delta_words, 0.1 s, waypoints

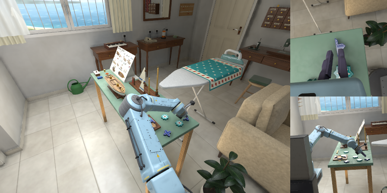R 288 672 717, 53 76 38, 59 -1 -81, 14. Base. Camera 724, 0 58 82, 100 0 0

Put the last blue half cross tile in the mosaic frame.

R right 2 down 4 tipaway 0 B501500500
